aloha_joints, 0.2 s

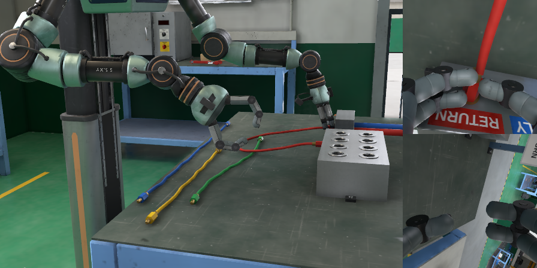R joints -27 31 118 14 -33 3, 465 -323 998, 82 8 -57, 53 27 80, 29, tips 0 -24 130, 12 23 131, -12 22 131. L joints 23 8 62 9 -68 -86, 596 310 870, 30 0 -95, -14 99 -4, 5, tips 0 16 132, 12 -1 131, -12 -10 129. Torso joints 880. Base. Camera 662 -1317 1256, -29 92 -24, 95 30 -2
[0.399, 0.148, 1.076, 0.156, -1.184, -1.496, 0.04, 0.000, 0.016, 0.132, 0.012, -0.001, 0.131, -0.012, -0.010, 0.129, -0.479, 0.547, 2.061, 0.251, -0.575, 0.059, 0.23, 0.000, -0.024, 0.130, 0.012, 0.023, 0.131, -0.012, 0.022, 0.131, 0.880, 0.000, 0.000, 0.000]

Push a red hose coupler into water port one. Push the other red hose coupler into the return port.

[0.434, 0.146, 1.026, 0.156, -1.150, -1.501, 0.00, 0.000, -0.001, 0.120, 0.012, 0.010, 0.124, -0.012, 0.001, 0.125, -0.465, 0.536, 2.053, 0.262, -0.585, 0.039, 0.23, 0.000, -0.023, 0.129, 0.012, 0.022, 0.131, -0.012, 0.022, 0.131, 0.880, 0.000, 0.000, 0.000]
